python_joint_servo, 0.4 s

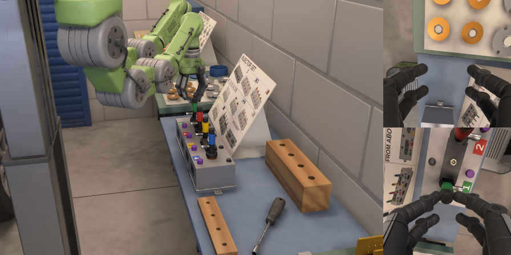R joints -58 36 36 41 119 149 -18, 381 285 180, 0 0 -100, -96 -26 0, 15, tips 19 -15 148, 18 16 147, -18 20 147, -18 -20 147. L joints 50 7 73 38 105 165 -120, 389 568 198, 0 0 -100, 100 9 0, 55, tips 18 36 147, 18 -36 146, -18 -36 147, -18 37 146. Torso joints 713. Base. Camera 131 -1096 682, 16 90 -41, 98 -18 -2
right.servo_j([-1.014, 0.629, 0.627, 0.721, 2.081, 2.595, -0.312])
right.gripper.move(0.015)
right.move_thumb(0.019, -0.015, 0.148)
right.move_index(0.018, 0.016, 0.147)
right.move_middle(-0.018, 0.020, 0.147)
right.move_ring(-0.018, -0.020, 0.147)
left.servo_j([0.877, 0.124, 1.273, 0.670, 1.838, 2.875, -2.097])
left.gripper.move(0.055)
left.move_thumb(0.018, 0.036, 0.147)
left.move_index(0.018, -0.036, 0.146)
left.move_middle(-0.018, -0.036, 0.147)
left.move_ring(-0.018, 0.037, 0.146)
torso.move(0.713)
base.move(0.000, 0.000, 0.000)

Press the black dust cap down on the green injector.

right.servo_j([-1.014, 0.627, 0.637, 0.717, 2.074, 2.604, -0.319])
right.gripper.move(0.000)
right.move_thumb(0.018, -0.010, 0.147)
left.servo_j([0.878, 0.122, 1.276, 0.670, 1.837, 2.876, -2.098])
left.move_thumb(0.018, 0.036, 0.146)
left.move_ring(-0.018, 0.036, 0.147)
